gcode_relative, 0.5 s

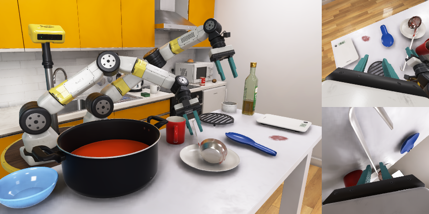R 593 311 1056, 71 -39 -59, 66 67 35, 30. L 591 556 1260, 50 -13 -86, -56 -81 -20, 50. Camera 1145 -448 1408, -68 68 -26, 70 71 1

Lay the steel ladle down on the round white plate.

T1 G91 G1 X-6.7 Y4.3 Z14.2
